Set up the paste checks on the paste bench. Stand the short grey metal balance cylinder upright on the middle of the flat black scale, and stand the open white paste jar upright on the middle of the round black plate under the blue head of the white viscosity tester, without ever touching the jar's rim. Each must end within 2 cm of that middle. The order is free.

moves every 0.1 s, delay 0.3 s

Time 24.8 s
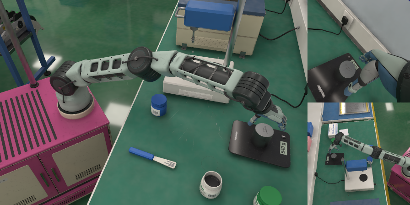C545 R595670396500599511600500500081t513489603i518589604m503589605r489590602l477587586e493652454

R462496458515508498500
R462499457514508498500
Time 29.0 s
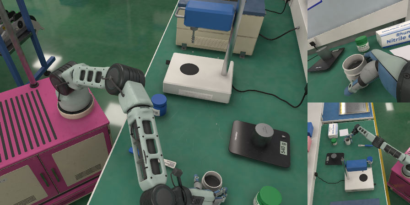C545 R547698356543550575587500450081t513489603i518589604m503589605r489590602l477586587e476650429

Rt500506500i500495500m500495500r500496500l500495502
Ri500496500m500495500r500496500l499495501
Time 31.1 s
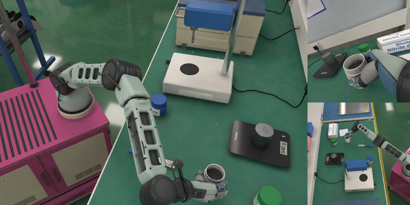C545 R547686356543550575587500450060t513507605i518578606m502580605r489578602l477575591e473645430

R498495508
R498492517500499500500
R498487529500498500500t501530494m502489500e504481523
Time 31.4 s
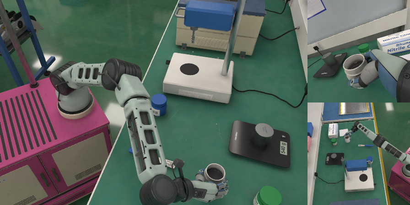C545 R547686356543550575587500450060t513507605i518578606m502580605r489578602l477575591e473645430

R497485538500497500500e504476531
R497483546499497500500
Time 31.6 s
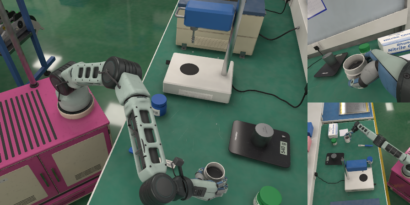C545 R547685358543550575587500450060t512507605i518578606m502580605r489578602l477575591e473644431

R496483548500497500500
R496483552500496500500
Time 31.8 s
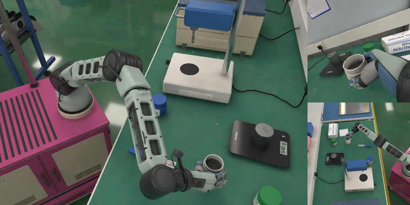C545 R547683365541550576588500452060t512507604i518578606m503580605r489578602l477575591e474640436

R496484552500496500500
R497486550500496500500e493475536
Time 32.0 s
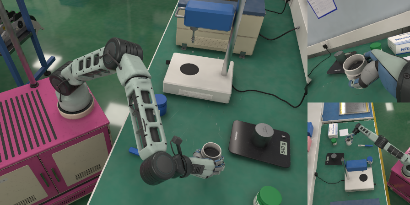C545 R546680375540550577589500454060t511507604i518578606m503580605r489578602l477575591e474634444

R497487550500496500500e491477536
R496489552500496500500t504531494i499484500e487476535
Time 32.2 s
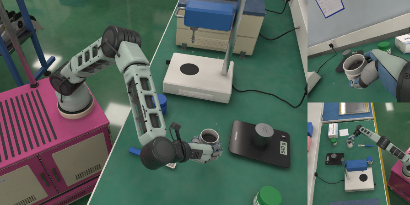C545 R546677387538550578590500456060t511507604i518578606m503580605r489578602l477575591e473626452

R496489552499496500500e484477533
R496490551499497500500e482478532
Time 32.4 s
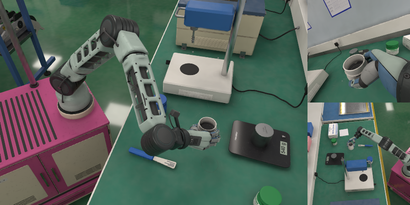C545 R546674398536550579591500459060t511507604i518578606m503580605r489578602l477575591e471621460

R496490552500497500500e480479531
R496491553500497500500
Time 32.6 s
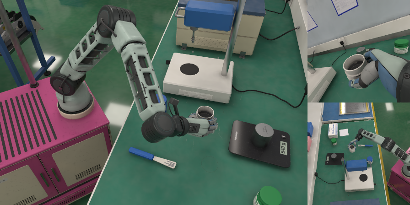C545 R545672412533550580592500462060t512507604i518578606m503580605r489578602l477575591e466613472

R496491552500497500500
R496492552500497500500
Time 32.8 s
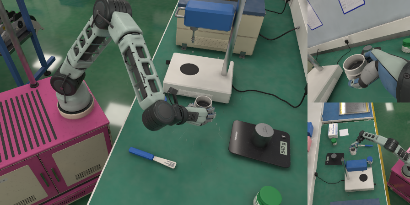C545 R544671420532550580593500463060t512507604i518578606m503580605r489578602l477575591e464610475

R496492552500497500500
R496493552500497500500
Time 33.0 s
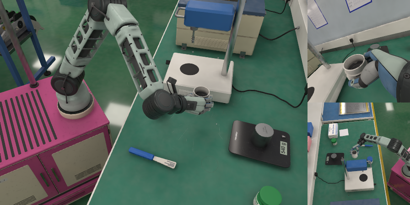C545 R544670432530550581594500465060t512507604i518578606m503580605r489578602l477575591e459606482

R496493553500497500500
R496495552500497500500
